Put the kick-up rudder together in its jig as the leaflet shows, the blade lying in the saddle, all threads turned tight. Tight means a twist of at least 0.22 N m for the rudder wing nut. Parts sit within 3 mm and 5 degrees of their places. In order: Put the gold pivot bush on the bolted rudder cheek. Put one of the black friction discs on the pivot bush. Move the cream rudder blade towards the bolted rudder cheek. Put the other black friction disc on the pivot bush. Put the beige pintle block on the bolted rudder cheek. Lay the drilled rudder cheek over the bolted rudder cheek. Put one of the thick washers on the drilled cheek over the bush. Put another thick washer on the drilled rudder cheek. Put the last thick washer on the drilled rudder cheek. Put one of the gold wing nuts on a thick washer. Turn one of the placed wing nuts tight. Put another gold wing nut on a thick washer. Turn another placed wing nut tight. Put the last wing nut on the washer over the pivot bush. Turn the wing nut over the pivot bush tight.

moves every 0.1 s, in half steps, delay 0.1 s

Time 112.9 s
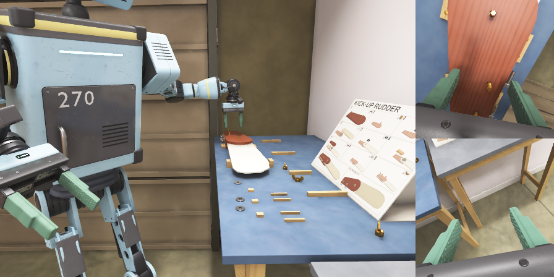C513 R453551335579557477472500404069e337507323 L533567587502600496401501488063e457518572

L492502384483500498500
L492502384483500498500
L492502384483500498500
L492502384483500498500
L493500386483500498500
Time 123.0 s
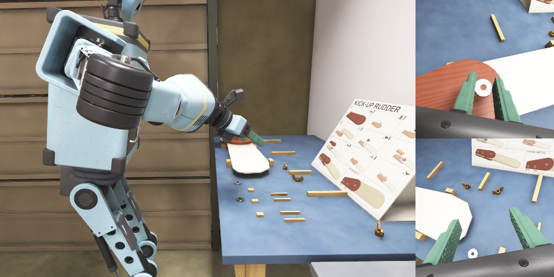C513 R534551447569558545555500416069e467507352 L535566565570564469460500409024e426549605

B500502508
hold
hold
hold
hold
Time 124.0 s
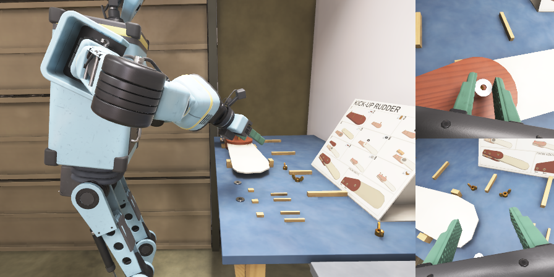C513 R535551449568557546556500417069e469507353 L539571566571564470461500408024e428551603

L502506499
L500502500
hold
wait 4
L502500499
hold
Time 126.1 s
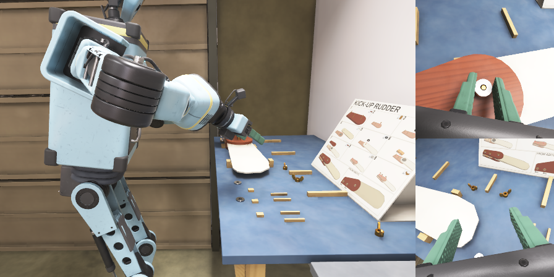C513 R535551449568557546556500417069e469507353 L540575566571564470461500408024e428552601

L500508500
L500516500
L500518500
L500512500
L500506500
hold
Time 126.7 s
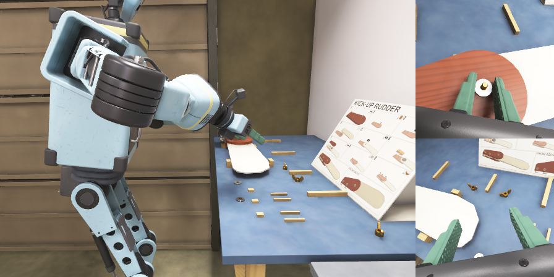C513 R535551449568557546556500417069e469507353 L540578566571564470461500408024e427553600

hold
L500502500500500500511
hold
hold
hold
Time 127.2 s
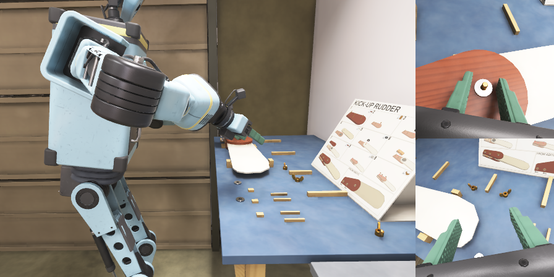C513 R535551449568557546556500417069e469507353 L540578566571564470461500408035e427553600

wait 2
L500468500
L497440495501502502503
L487436471500506500503
L473458442501512502500
L463480420501518502500
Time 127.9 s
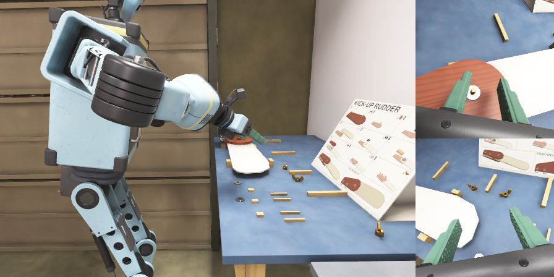C513 R535551449568557546556500417069e469507353 L538568561570564468458500409038e429551602

L459496408500520500500
L456504406500522500500
L458504409500520500500
L466504425500516500500
L476502447500512500500
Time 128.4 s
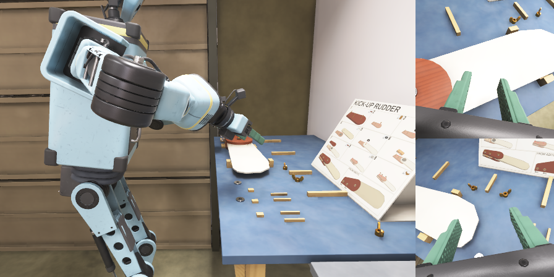C513 R535551449568557546556500417069e469507353 L527566537562564456442500419038e429554598

L487500473500508500500
hold
hold
hold
B500498498
B499495492
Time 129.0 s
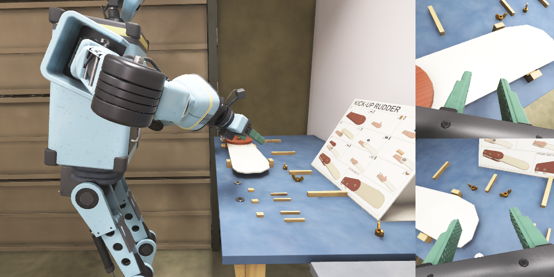C513 R535551449568557546556500417069e469507353 L524566532560564453438501421038e430556596

B498489483
B497483474
B495478466
B494474460
B494471454
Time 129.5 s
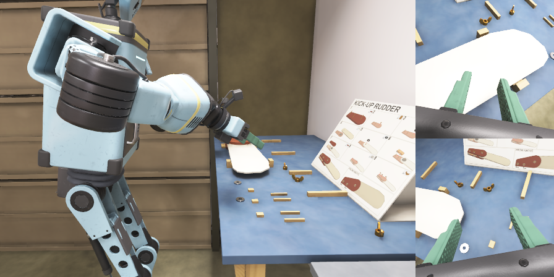C513 R531551433571557540549500413069e459507342 L527566516557564449433500426038e437556588

B493468450
B492466447
B492465445
B492465445
B492466447
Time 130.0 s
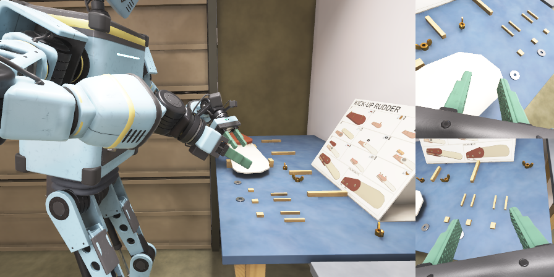C513 R517551393578557526532500405069e428507318 L529566476546564439420500441038e454556563

B493469451
B494472455
B495475461
B496480468
B497485475
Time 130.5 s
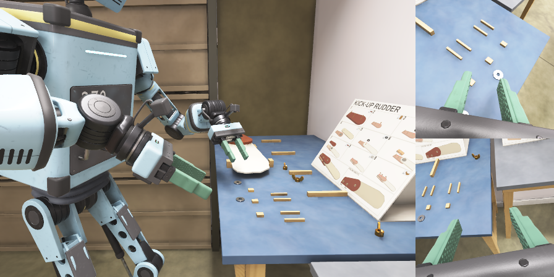C513 R495551357581557510513500401069e391507300 L522566436533564431410501457038e467556534

B498490484
B499495493
hold
hold
hold
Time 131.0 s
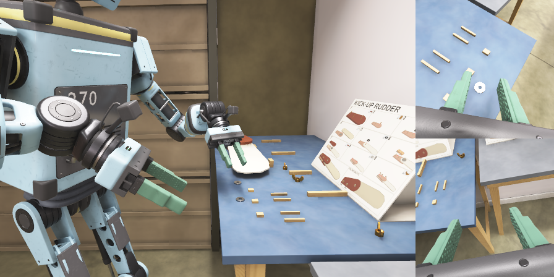C513 R489551350582557507509500400069e385507298 L520566428530564430408501461038e468556530

hold
hold
L504528486
L508556473
L510572467500498500500
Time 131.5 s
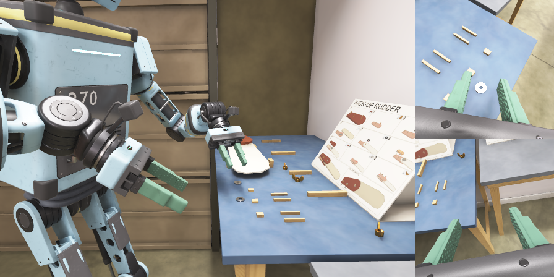C513 R489551350582557507509500400069e385507298 L521569427530564430408501461038e468556529

L509572470500498500500
L503564480
L502550492
L502536499
L500524500
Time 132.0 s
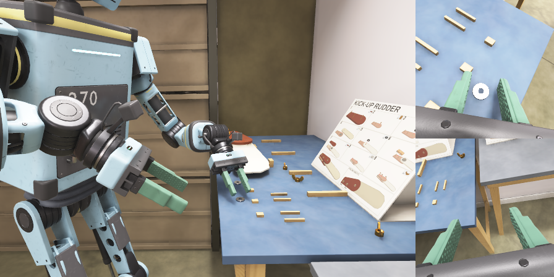C513 R489551350582557507509500400069e385507298 L522586421531564430408500460038e464561523

L498512501
hold
hold
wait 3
L503498501
hold
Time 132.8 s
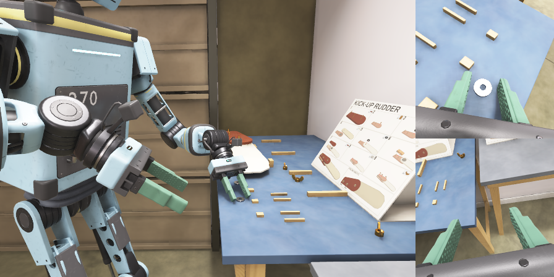C513 R489551350582557507509500400069e385507298 L522590421531564430408500460038e463561523

hold
hold
L500500500500500500462
hold
hold
hold
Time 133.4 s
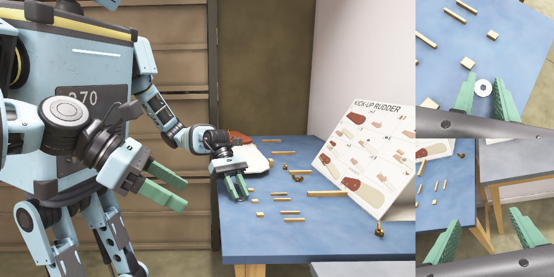C513 R489551350582557507509500400069e385507298 L522589421531564430408500460025e463561523

hold
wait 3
L500468500
L498432501
L499410510
L497410524501498502500
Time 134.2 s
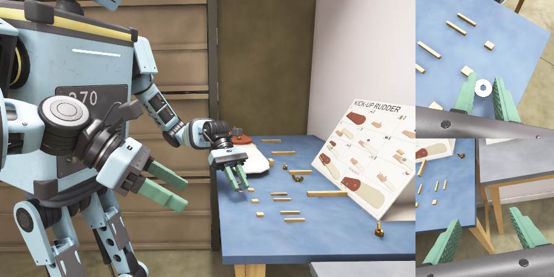C513 R489551350582557507509500400069e385507298 L522577422531564430408501460024e467559524

L498432556502488504500
L499460587505480504500
L500484605505476504500
L502496608505476504500
L500502609505476504500
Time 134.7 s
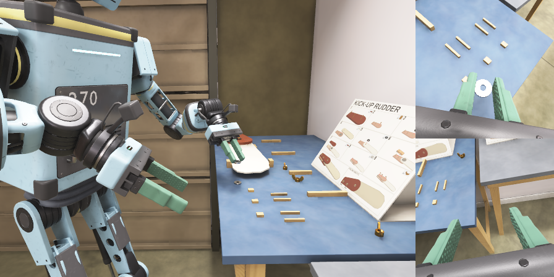C513 R489551350582557507509500400069e385507298 L522566442539568437416499446024e465555536

L500502609505476504500
L500502609504476503500
L500502609504476503500
L501502611504476503500
L501502611504476503500
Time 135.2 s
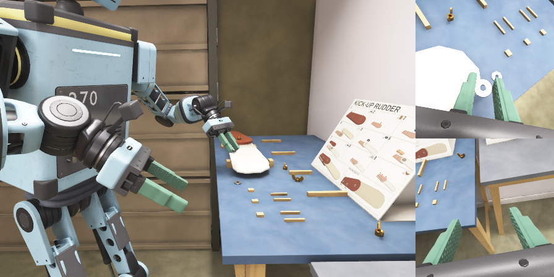C513 R489551350582557507509500400069e385507298 L522567472549571450430499429024e451544557

L498502610503476501500
L498502610503474501500
L499502612503474501500
L501502611502474499500
L499502612502474499500
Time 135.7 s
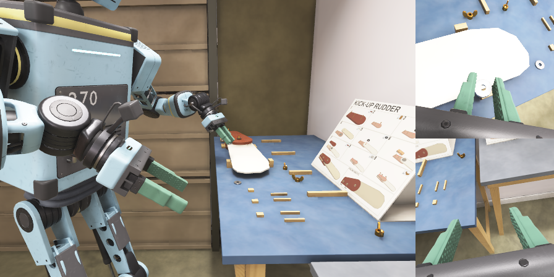C513 R489551350582557507509500400069e385507298 L522567505560572465450500413024e427534568

L499502612502476499500
L499502612502476499500e442494497
L499502612501474497500e448492496
L499502612501474497500
L498502610501476497500
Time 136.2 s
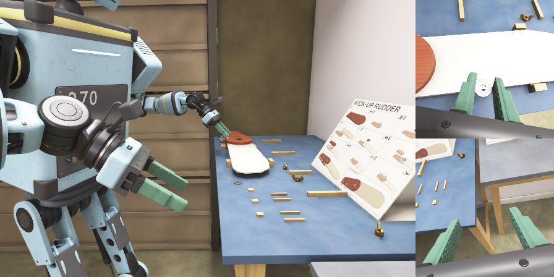C513 R489551350582557507509500400069e385507298 L522567533567572480470501405024e414533568

L498500610500476496500
L496500611500474496500
L498500610500474496500e485496497
L499498612500476496500
L499498612499476494500
